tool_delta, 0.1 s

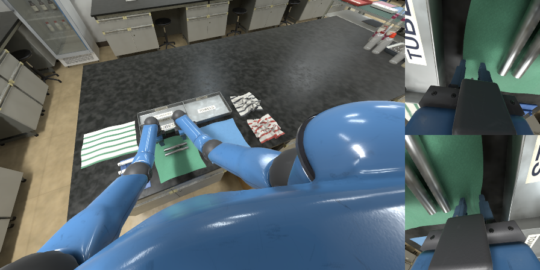R -136 832 492, 0 100 0, -35 0 94, 31. L -284 832 443, 0 100 0, 35 0 -94, 32. Base. Head -21 59. Camera 1625, 0 86 52, 100 0 0

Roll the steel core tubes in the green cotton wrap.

R500500504501500500503 L500501504499500500503 B500500500
